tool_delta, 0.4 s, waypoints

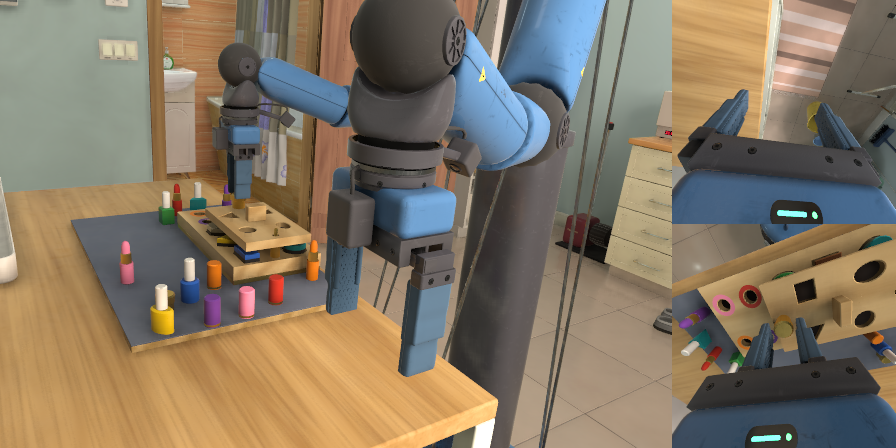R -161 291 1014, 1 100 0, 43 0 -90, 34. L 49 224 407, 0 100 0, 53 0 -85, 94. Base. Camera 409, 2 32 95, 100 -7 0

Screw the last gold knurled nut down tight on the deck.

R470540483500500477506 L500500499500500500500 B500500500
